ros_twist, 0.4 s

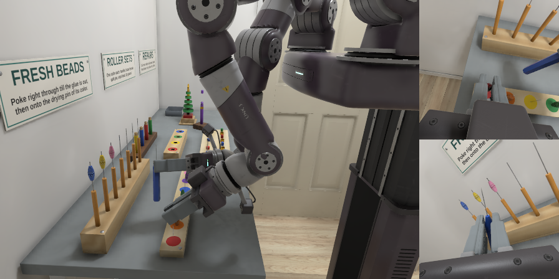R 453 77 143, 96 29 2, 27 -86 -43, 13. L 406 185 88, 78 0 -62, 0 -100 -1, 11. Base. Camera 323 651 421, 2 -94 -34, -100 -3 3

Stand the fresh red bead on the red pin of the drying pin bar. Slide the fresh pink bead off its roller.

right_twist: {linear: {x: 0.000, y: 0.000, z: 0.000}, angular: {x: 0.00, y: 0.00, z: 0.00}}
right_gripper: {position: 0.000}
left_twist: {linear: {x: -0.003, y: 0.000, z: -0.015}, angular: {x: 0.00, y: 0.00, z: 0.00}}
left_gripper: {position: 0.000}
cmd_vel: {linear: {x: 0.000, y: 0.000}, angular: {z: 0.000}}
